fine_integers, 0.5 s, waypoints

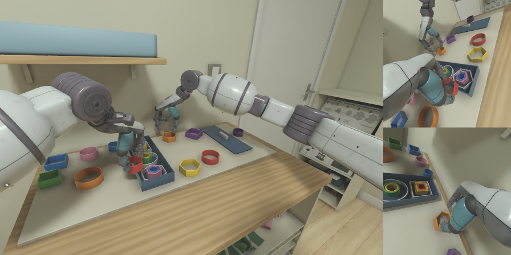R 956 -37 961, 0 -1 -100, 68 74 -1, 33, tips 22 21 153, 21 95 155, 9 54 93. L 729 149 975, 0 0 -100, -77 63 1, 31, tips 21 -22 153, 22 -92 155, 9 -56 79. Base. Camera 253 195 1288, 81 -42 -40, -45 -89 4
95625,-3739,96096,11384,29265,-151,3289,2154,2115,15340,2127,9474,15494,856,5414,9258,72931,14859,97531,13436,-28368,-73,3115,2127,-2225,15318,2169,-9173,15461,884,-5587,7902,0,0,0

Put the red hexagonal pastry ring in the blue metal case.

96251,-5400,94803,9290,30046,-125,3346,2167,2103,15342,2105,9467,15493,851,5420,9231,72258,8926,96480,15969,-27061,-54,1571,2171,-3243,15202,2295,-8147,15320,885,-5589,7892,5,11,4
